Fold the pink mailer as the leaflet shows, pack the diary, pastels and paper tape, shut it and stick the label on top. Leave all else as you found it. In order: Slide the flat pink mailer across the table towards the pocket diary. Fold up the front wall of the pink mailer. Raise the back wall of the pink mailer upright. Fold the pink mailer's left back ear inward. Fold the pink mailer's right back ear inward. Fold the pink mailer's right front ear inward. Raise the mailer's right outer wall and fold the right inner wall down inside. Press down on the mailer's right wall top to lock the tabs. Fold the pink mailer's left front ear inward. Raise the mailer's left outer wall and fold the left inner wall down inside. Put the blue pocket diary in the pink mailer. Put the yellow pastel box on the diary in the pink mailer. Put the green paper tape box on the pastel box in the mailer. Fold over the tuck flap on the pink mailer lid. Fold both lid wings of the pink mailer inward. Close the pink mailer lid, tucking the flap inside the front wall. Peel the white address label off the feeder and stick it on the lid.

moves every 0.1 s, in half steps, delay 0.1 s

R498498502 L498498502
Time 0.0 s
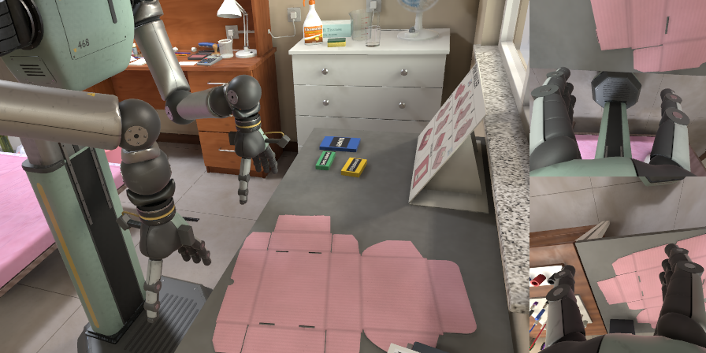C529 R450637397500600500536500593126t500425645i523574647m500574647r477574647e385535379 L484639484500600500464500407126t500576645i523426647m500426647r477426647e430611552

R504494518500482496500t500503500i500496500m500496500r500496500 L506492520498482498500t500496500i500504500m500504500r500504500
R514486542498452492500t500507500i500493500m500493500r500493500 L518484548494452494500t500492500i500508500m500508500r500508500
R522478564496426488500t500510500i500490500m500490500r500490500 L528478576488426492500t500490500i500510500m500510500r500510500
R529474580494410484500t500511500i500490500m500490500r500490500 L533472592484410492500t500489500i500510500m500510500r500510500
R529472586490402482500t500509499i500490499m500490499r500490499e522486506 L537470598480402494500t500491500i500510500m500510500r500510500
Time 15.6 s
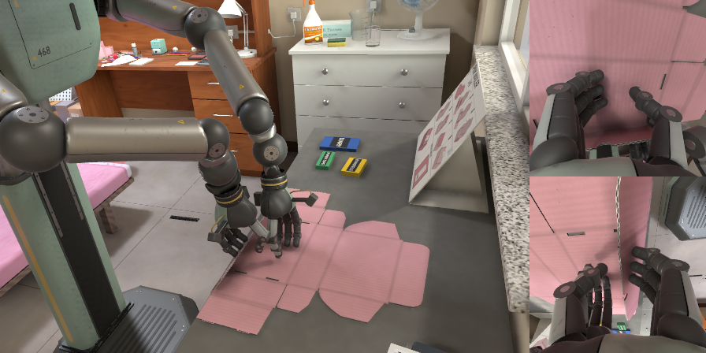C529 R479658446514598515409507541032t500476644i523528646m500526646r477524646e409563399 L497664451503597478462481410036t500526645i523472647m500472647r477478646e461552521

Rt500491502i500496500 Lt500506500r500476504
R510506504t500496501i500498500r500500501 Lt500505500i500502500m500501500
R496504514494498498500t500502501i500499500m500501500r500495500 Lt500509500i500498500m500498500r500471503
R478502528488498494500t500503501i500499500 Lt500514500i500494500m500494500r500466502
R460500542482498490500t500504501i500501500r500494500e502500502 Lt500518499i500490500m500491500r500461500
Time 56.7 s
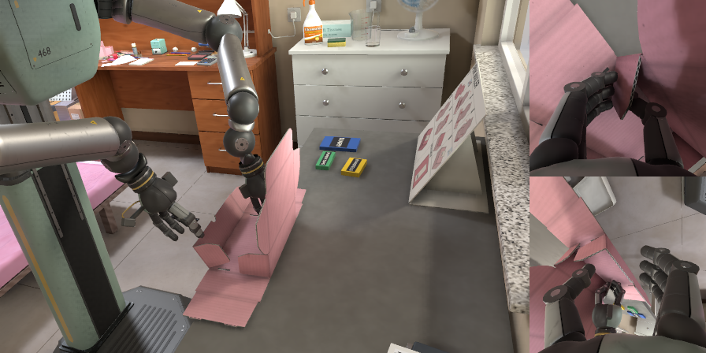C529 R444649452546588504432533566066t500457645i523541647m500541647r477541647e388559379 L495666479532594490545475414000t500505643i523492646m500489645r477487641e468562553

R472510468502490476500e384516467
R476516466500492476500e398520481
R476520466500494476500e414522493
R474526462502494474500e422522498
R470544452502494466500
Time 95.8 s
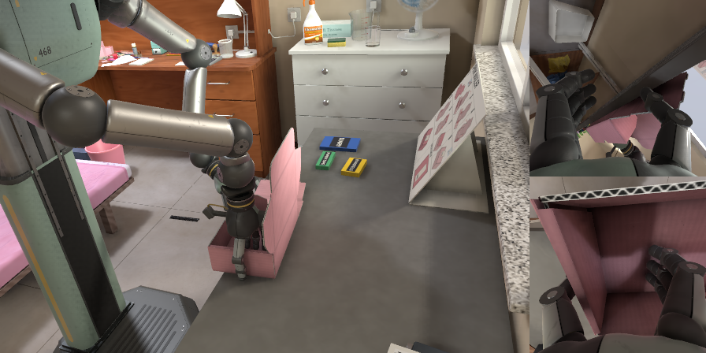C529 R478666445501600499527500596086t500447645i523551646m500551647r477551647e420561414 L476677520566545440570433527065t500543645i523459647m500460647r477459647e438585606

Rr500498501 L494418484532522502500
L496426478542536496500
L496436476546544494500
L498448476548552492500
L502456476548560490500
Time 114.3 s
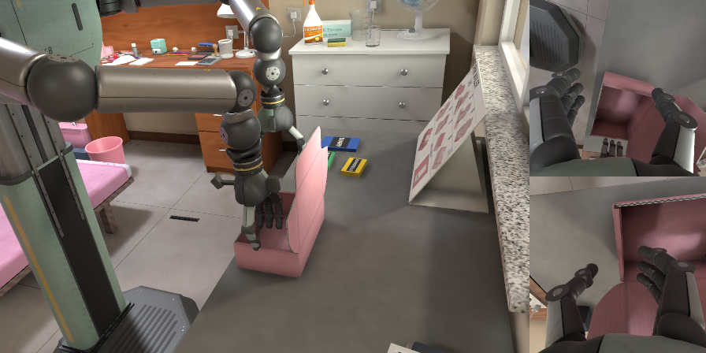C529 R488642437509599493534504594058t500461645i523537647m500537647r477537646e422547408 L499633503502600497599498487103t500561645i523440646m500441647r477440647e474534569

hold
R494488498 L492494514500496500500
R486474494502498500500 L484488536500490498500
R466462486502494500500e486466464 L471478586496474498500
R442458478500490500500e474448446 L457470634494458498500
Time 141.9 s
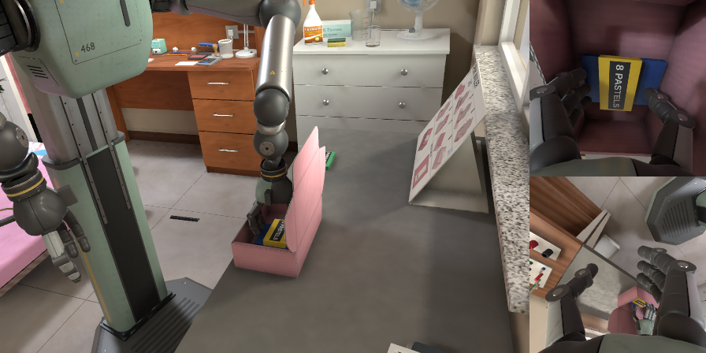C529 R407621396517599500458507590058t500461645i523537647m500537647r477537646e326532383 L496659464500600500594500467079t500549645i523448646m500452647r477451646e506548525

L496414504t500502500m500501500
L494424506t500501500i500501500r500501500
L496444512t500497500i500502500m500503500r500503500
L504464530t500499500i500501500m500501500r500501500e510472520
L516480554r500501500
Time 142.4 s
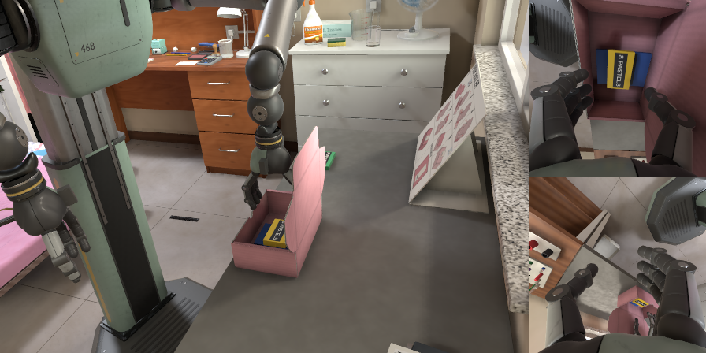C529 R407620396517599500458507590058t500461645i523537647m500537647r477537646e326532383 L495641465500600500594500467077t500549645i523451647m500454647r477454646e510537530

L529486584500498500500t500495500i500503500m500502500r500503500
L537492612t500499500i500502500m500499500r500499500
L545490630r500499500
L549492642t500502500
L551494646e497482642
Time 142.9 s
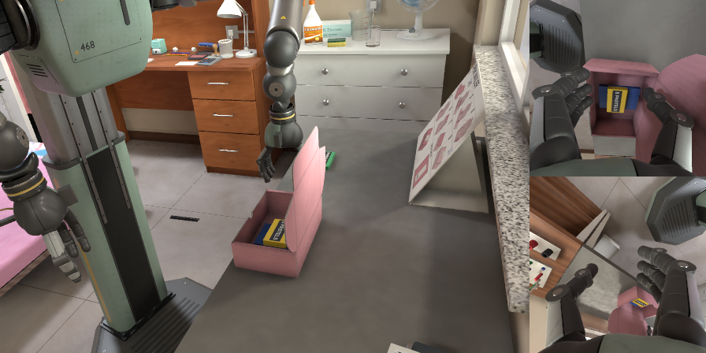C529 R407620397517599500458507590058t500461645i523537647m500537647r477537646e326531383 L505637492500600500595500468075t500547645i523453647m500454647r477454646e515532553

L549496648500498500500t500501500e485484640
L547496636
L547500630
L551508626502498500500
L557514626
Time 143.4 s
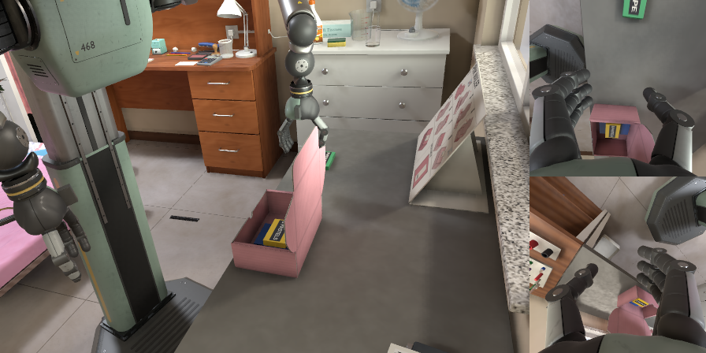C529 R407620397517599500458507590058t500461645i523537647m500537647r477537646e326531383 L518637530500600499595500469076t500548645i523453647m500454647r477454646e510530591

L563520626
L563524618
L557524602
L545518580
L530510552
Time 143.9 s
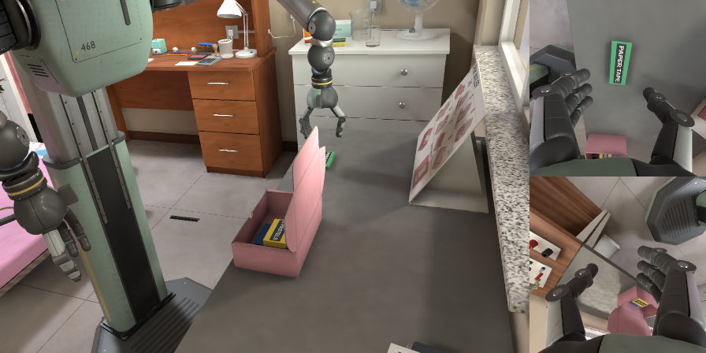C529 R407620397517599500458507590058t500461645i523537647m500537647r477537646e326531383 L535643561500600500595500469076t500548645i523453647m500454647r477454646e499532611

L512504522
hold
L496498500500498500500
hold
L498498500
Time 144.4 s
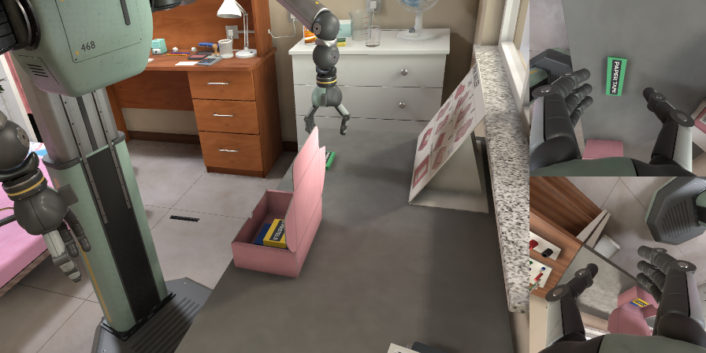C529 R407620397517599500458507590058t500461645i523537647m500537647r477537646e326531383 L538644565500600500595500470076t500548645i523453647m500454647r477454646e497533613

L496510494t500497500i500503500m500503500r500504500
L490532486500504500500t500493500i500507500m500507500r500507500
L484552480t500490500i500510500m500510500r500510500
L482562478500504500500t500489500i500511500m500512500r500512500
L486562482500504498500t500489500i500512500m500512500r500512500
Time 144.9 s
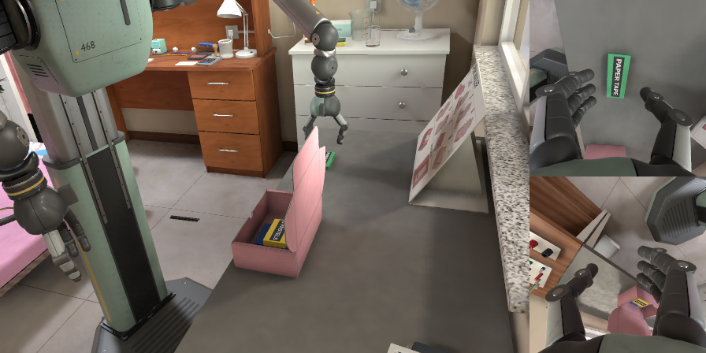C529 R407620397517599500458507590058t500461645i523537647m500537647r477537646e326531383 L536653562499600500595501468063t500542645i523460647m500461647r477461646e499535610

L492558492t500489500i500512500m500512500r500512500
L498550498t500488500i500512500m500512500r500512500
L498544500t500488500i500512500m500512500r500512500
L498530500t500489500i500505500m500505500r500505500
L498514502500500500500t500497499i500501499m500501499r500501499
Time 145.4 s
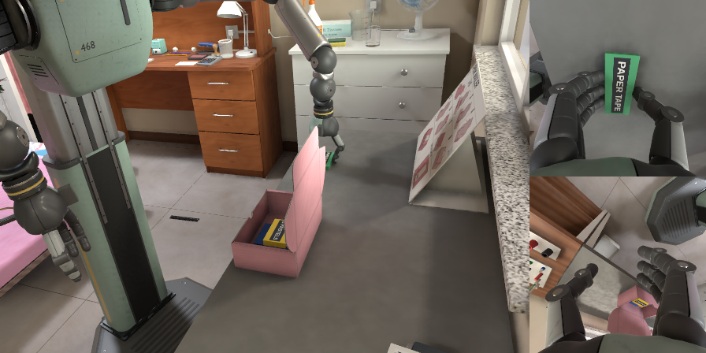C529 R407620397517599500458507590058t500461645i523537647m500537647r477537646e326531383 L534667560500600500594500467037t500530646i523475647m500475647r477475647e503541603

Lt500493498i500503499m500503499r500503499
Lt500489496i500505498m500506498r500505498
L498510502t500488497i500506499r500506499
hold
hold
hold
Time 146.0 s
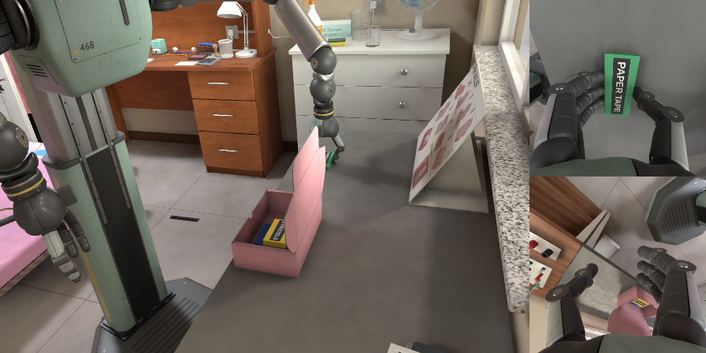C529 R407621397517599500458507590058t500461645i523537647m500537647r477537646e326531383 L534667560500600500594500467037t500529645i523474646m500475646r477475646e503542602

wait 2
L498508502
L498504502
L498490502
L498468502
L498440498
L494424492
L486412472e496466512
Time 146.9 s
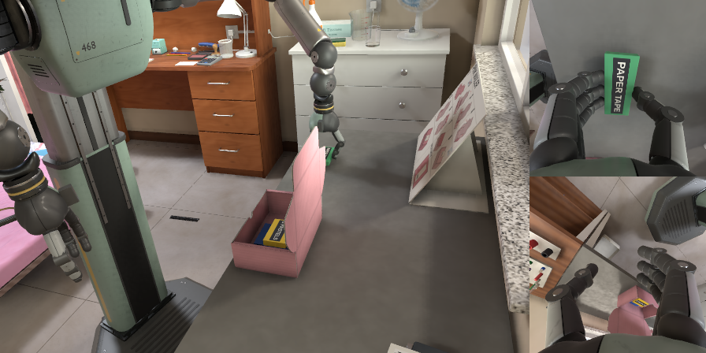C529 R408620397517599500458507590058t500461645i523537647m500537647r477537646e326531383 L534661560500600500594500467037t500529645i523474647m500474646r477474647e502539606

L478404440
L465416418
L451446410
L439468404
L431480398e540492426
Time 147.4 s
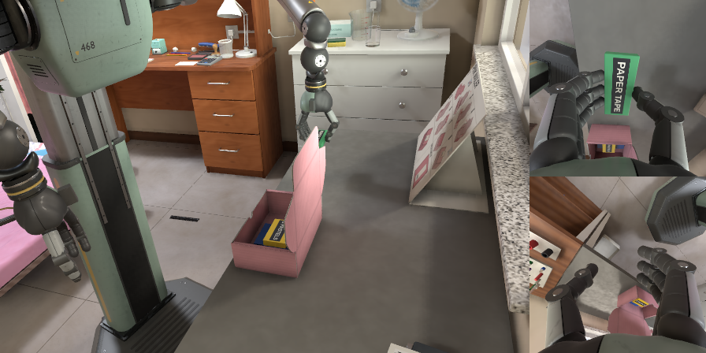C529 R407620397517599500458507590058t500461645i523537647m500537647r477537646e326531383 L527640544500600500594500467037t500529645i523474647m500474646r477474647e503532604

L435488392
L445496384
L453502374
L455504364
L455504362e515508356
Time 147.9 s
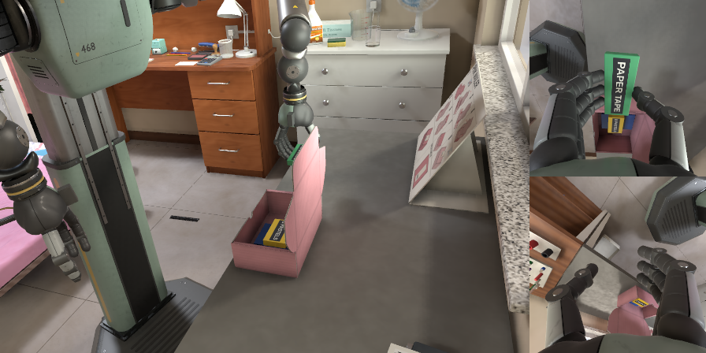C529 R407620397517599500458507590058t500461645i523537647m500537647r477537646e326532383 L511637513500600501594500467037t500529645i523474647m500474646r477474647e514533578

Re504496498 L455506362
L459504370
L461504380
L467504400
L478502426
